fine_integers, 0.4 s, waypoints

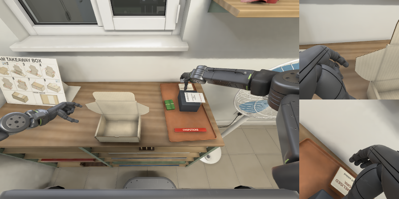R 665 -215 883, 8 4 -100, 99 6 8, 81, tips 13 -9 104, 18 88 104, 3 91 104, -11 93 101, -23 88 85. L 419 338 932, 11 -66 -74, -99 -16 0, 48, tips 13 2 104, 12 -81 105, 5 -37 63, -8 -34 55, -18 -32 50. Base. Head 0 52. Camera 129 1 1403, 62 0 -78, 0 -100 0
66471,-21528,88305,21209,22652,1277,8060,1263,-857,10353,1766,8831,10398,341,9120,10396,-1065,9304,10050,-2275,8839,8526,41889,33803,93235,19543,-16650,7529,4836,1257,220,10401,1244,-8073,10496,536,-3678,6274,-806,-3366,5524,-1820,-3241,4971,0,0,0,-12,8992

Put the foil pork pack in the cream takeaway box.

72267,-25616,84662,21320,21860,1295,8060,1285,-1367,10191,1752,9182,10288,340,9162,10392,-1075,9373,9992,-2340,9093,8339,41877,33778,93239,19533,-16655,7537,4786,1292,265,10405,1240,-8078,10493,537,-3679,6284,-806,-3366,5532,-1793,-3247,4908,20,-24,0,-18,8986
